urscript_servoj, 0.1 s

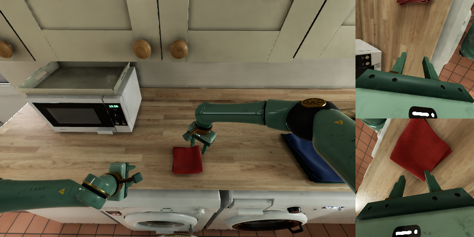R joints 78 15 -112 68 113 -73 -68, 478 -93 1002, -6 5 -100, 62 78 0, 51. L joints 46 55 -96 128 27 -76 23, 346 182 1014, 56 -15 -81, -82 0 -57, 43. Torso joints 543. Base. Head 0 46. Camera 99 0 1583, 70 0 -72, 0 -100 0
servoj([1.3657, 0.2655, -1.9555, 1.1901, 1.9666, -1.2708, -1.1788]) # right
rq_move(137) # right
servoj([0.8035, 0.9546, -1.6712, 2.2327, 0.4714, -1.3211, 0.3975]) # left
rq_move(155) # left
set_torso([0.543])
set_base([0.000, 0.000, 0.0000])
set_head([0.0014, 0.7993])

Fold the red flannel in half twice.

servoj([1.3649, 0.2632, -1.9549, 1.1931, 1.9595, -1.2698, -1.1886]) # right
set_base([0.000, 0.000, -0.0001])
